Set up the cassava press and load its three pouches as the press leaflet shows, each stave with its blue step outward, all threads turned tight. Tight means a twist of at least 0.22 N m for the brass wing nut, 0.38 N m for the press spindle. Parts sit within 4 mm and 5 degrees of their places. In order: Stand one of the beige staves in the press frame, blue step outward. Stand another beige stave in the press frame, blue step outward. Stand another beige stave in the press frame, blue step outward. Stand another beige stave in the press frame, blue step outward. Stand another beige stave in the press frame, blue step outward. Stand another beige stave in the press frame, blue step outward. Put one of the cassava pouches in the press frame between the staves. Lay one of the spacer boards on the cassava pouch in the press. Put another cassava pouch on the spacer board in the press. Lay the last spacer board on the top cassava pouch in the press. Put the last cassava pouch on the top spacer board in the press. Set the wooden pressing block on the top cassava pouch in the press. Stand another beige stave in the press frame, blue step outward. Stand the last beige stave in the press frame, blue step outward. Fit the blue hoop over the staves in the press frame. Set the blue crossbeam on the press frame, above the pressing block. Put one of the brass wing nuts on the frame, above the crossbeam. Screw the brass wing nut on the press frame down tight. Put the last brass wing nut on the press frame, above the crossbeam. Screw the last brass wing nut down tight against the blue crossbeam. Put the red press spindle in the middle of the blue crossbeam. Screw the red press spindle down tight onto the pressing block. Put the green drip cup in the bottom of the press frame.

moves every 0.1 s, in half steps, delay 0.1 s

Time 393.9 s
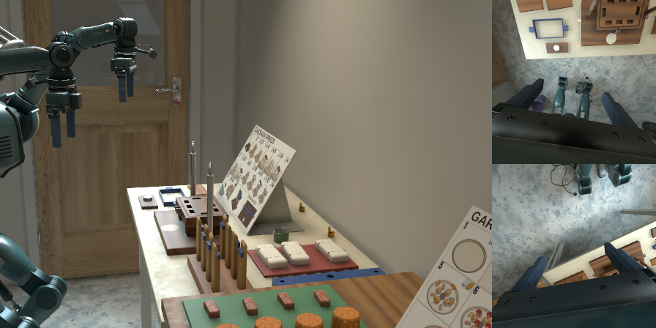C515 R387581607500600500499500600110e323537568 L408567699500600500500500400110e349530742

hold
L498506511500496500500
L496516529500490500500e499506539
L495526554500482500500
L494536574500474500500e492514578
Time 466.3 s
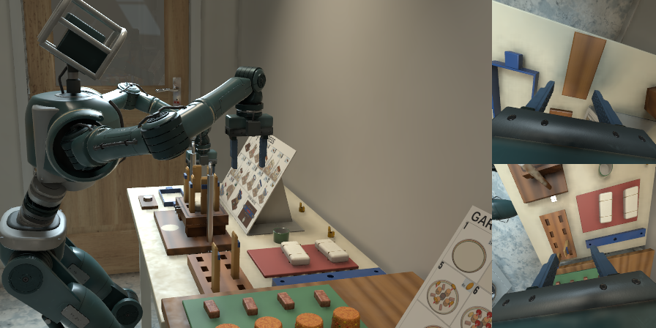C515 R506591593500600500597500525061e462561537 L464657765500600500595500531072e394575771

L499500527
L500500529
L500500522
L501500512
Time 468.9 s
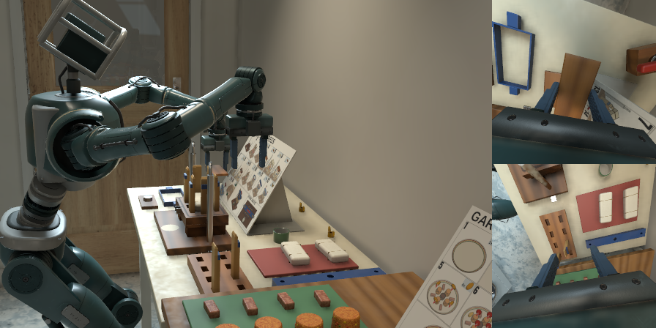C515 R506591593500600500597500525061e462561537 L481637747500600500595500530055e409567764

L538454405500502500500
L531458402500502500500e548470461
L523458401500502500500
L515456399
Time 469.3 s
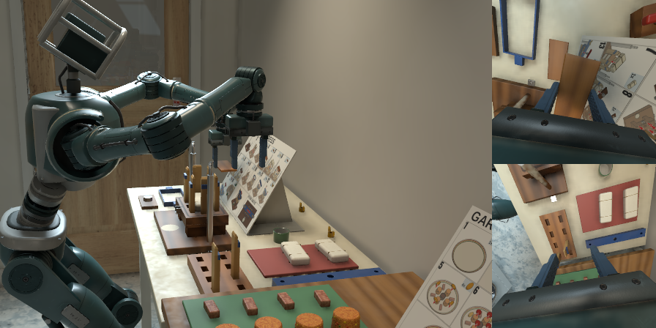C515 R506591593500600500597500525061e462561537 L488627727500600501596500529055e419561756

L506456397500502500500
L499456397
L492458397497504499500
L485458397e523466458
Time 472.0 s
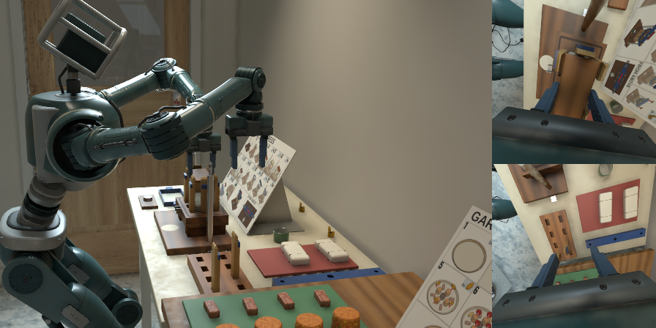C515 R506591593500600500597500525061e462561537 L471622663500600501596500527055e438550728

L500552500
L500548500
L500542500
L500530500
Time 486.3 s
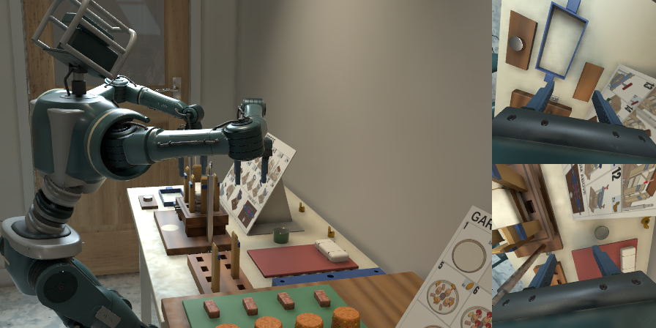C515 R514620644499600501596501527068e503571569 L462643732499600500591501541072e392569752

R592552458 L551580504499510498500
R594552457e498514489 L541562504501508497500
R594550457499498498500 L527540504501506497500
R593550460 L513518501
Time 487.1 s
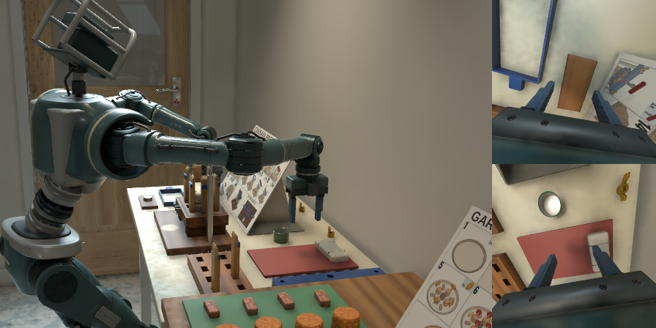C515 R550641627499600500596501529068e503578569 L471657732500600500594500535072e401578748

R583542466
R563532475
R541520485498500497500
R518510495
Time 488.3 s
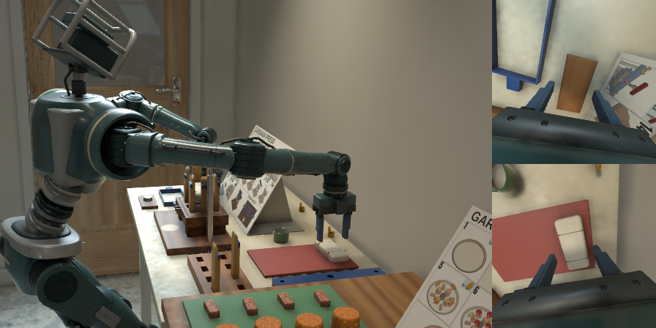C515 R567650619500600500596500529068e505583578 L471660732500600500593500535072e402580748

L502528499501500502475
L502516499
hold
hold
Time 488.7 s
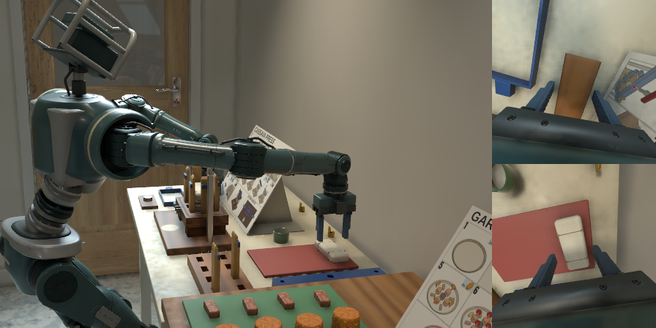C515 R567650619500600500596500529068e505583578 L472664732500600500593500536072e403582747

hold
hold
hold
hold
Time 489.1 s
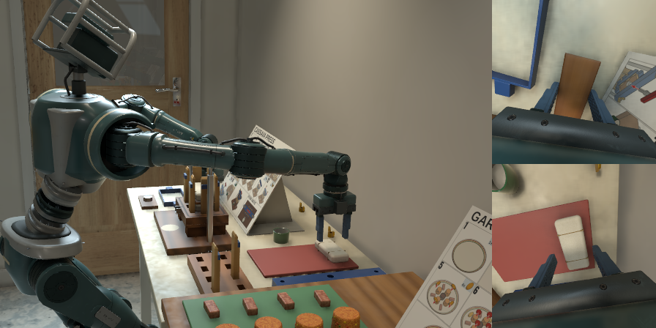C515 R567650619500600500596500529068e505583578 L472664732500600500593500536055e403582747

hold
L503480498e500482500
L508456490
L522432471499502498490
L533424452
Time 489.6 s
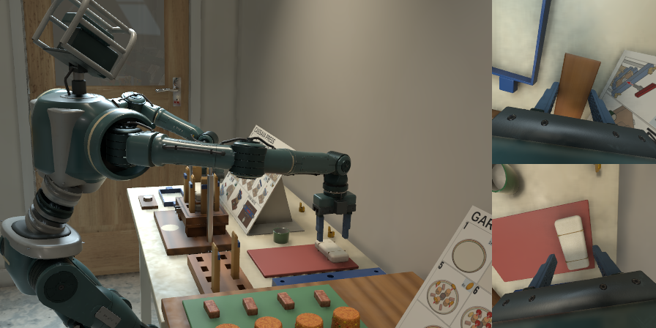C515 R567650619500600500596500529068e505583578 L472660731500600500593500536055e403579747

L541420439500502500500
L539422433501502502500
L536422428500502500500
L531422427500502500500
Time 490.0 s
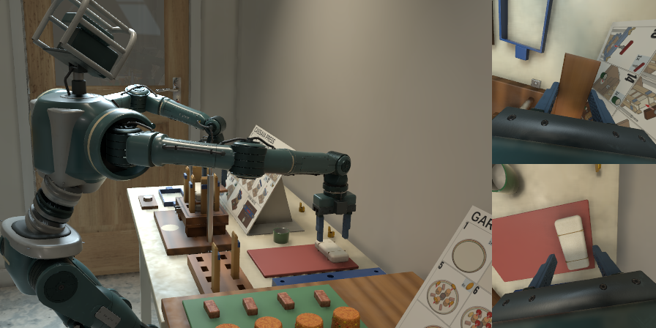C515 R567650619500600500596500529068e505583578 L481642718500600500594500534055e411570739

L524420424500504500500
L517420424
L510420424500502500500
L504422423500502500500
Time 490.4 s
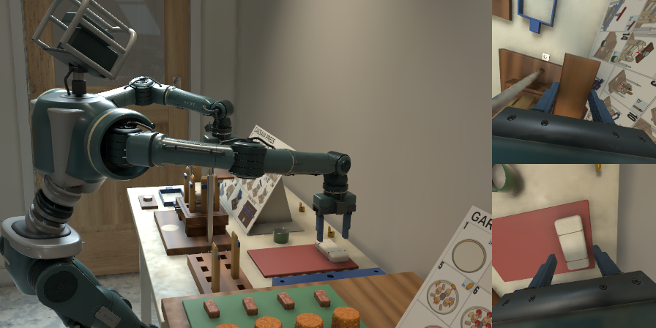C515 R567650619500600500596500529068e505583578 L485627704500600500595500532055e416564733

L494430415500504500500e512454461
L485442409
R500500500 L473458405500504500500
L465474403
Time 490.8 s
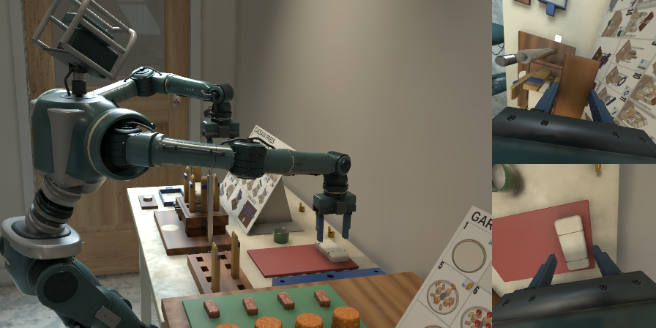C515 R567650619500600500596500529068e505583578 L483611684500600501595500530055e420554723

L455490407497504499500
L452498417
L461506442
L474510464500502500500
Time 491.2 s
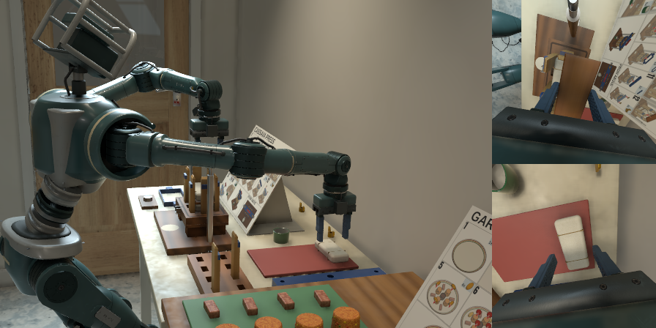C515 R567650619500600500596500529068e505583578 L474609666500600500596500528055e421551719

L487510484
hold
hold
hold
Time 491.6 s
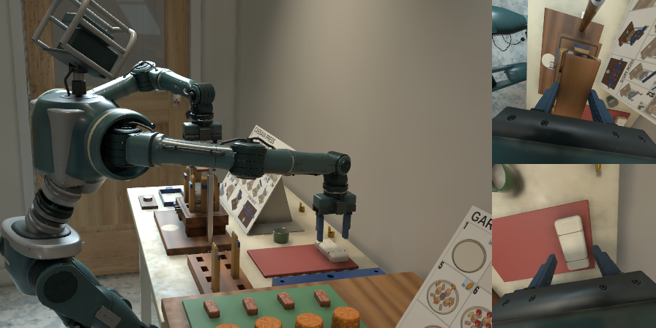C515 R567650619500600500596500529068e505583578 L472611663500600500596500527055e421551719

hold
L497510499501500502500
L496520501
L496524501
L498524501
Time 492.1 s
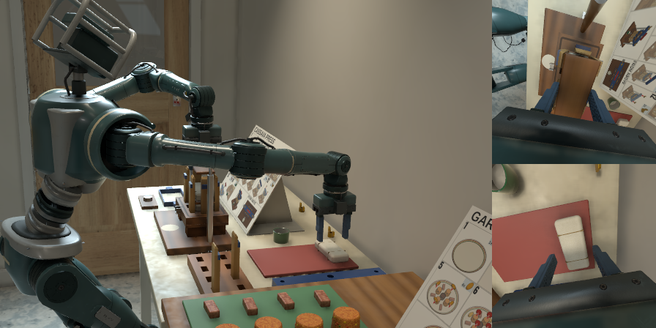C515 R567650619500600500596500529068e505583578 L471614663500600501596500527055e421551719

L499534498
L499544498
L500548500
L500544500e506514498
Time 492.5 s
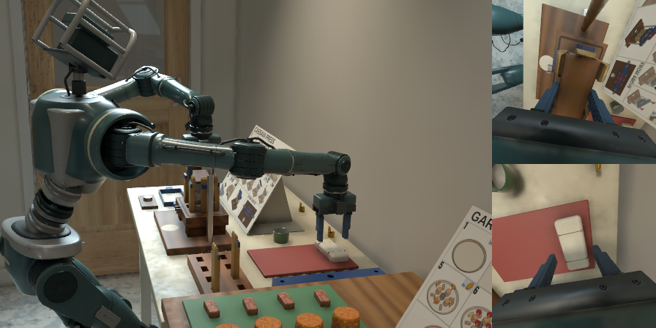C515 R567650619500600500596500529068e505583578 L471622663499600500596500527055e423556719

L500534500
L500524500
L500512500
L500504500
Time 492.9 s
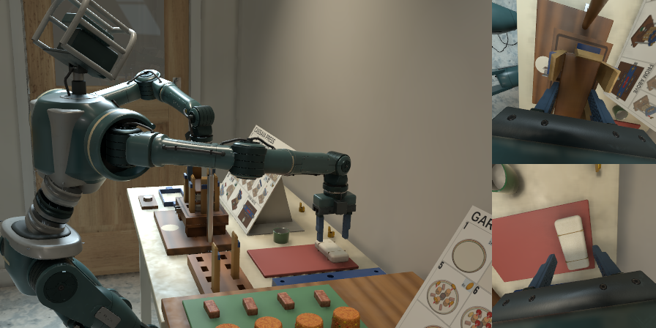C515 R567650619500600500596500529068e505583578 L471628663500600500596500527055e423557719

hold
hold
L500502500500500500510
L500502500500500500509
hold
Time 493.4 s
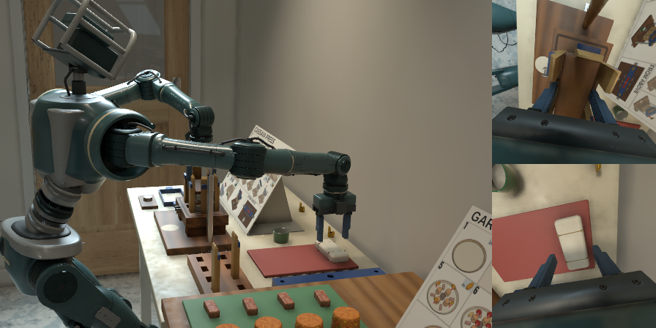C515 R567650619500600500596500529068e505583578 L471628663500600501596500527064e424558719

hold
R500508500 L500488500
R499522503 L498468501
R498536504 L490444507
R499542503 L474426515
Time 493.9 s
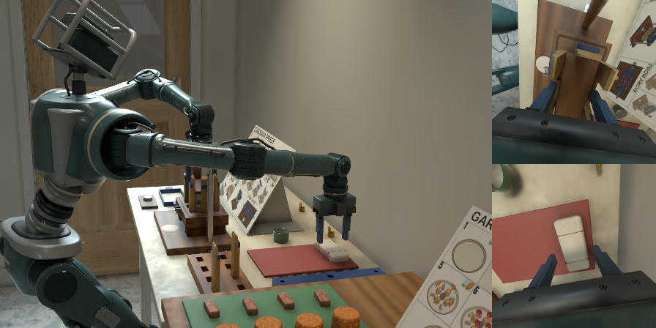C515 R567652620500600500596500529068e505584578 L471625663500600501596500527064e423556719

R500538500 L452428529500500500508
R498528501 L432448545
R500518500500502500476 L418476557
R501510502 L417500563
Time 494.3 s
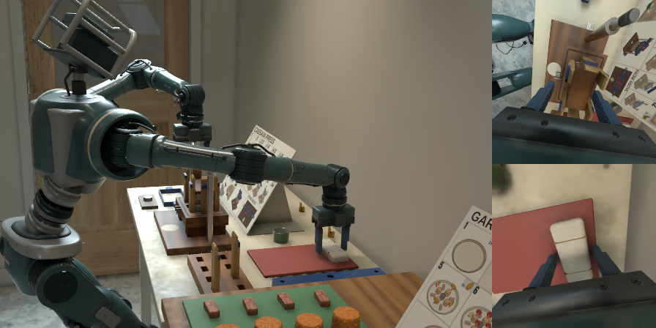C515 R566660620500600500596500529067e505588580 L459611670500600500596500527072e411548731

R500504500500500500500 L420520568e428502569
L428538569e429512564
L433552569
L439562567
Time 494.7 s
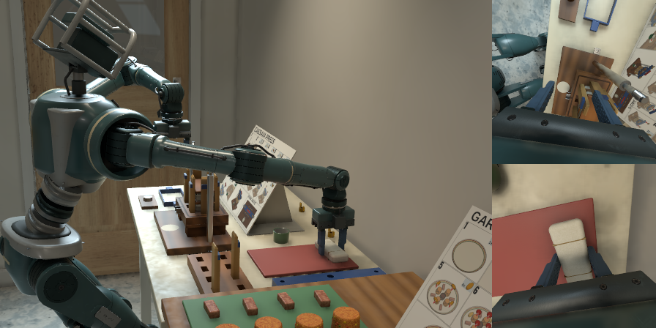C515 R567661620500600500596500529051e505588580 L443616684500600501596500527072e396551744

R500502500500500500492 L444564568
L448564570
L451564571
L455564573e423540537
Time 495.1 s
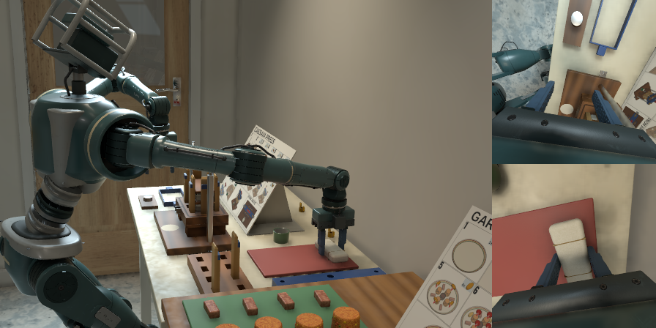C515 R567661620500600500596500529050e505588581 L432629698500600500596500527072e381560755

L458564574e423538529
L460564577500500500500e419534523
L463562578
L471558575
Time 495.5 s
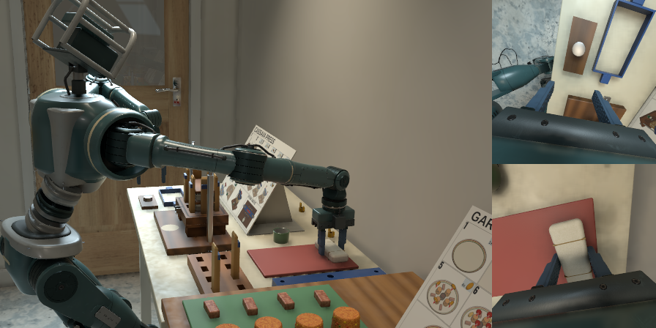C515 R567661620500600500596500529050e505588581 L423643714500600500596500527072e365568759

L477548563
L484534544
L491518526
L497508509
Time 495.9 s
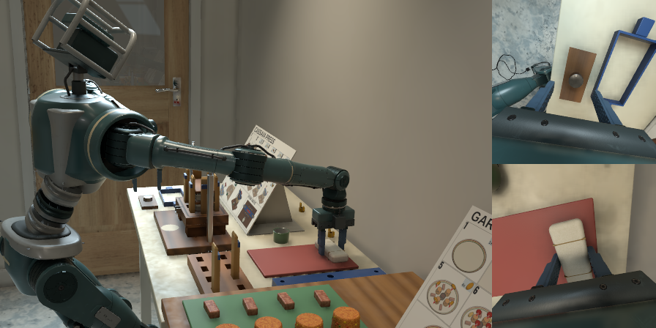C515 R567661620500600500596500529050e505588581 L419651725500600500596500527072e357572760

hold
hold
hold
hold
R491484504
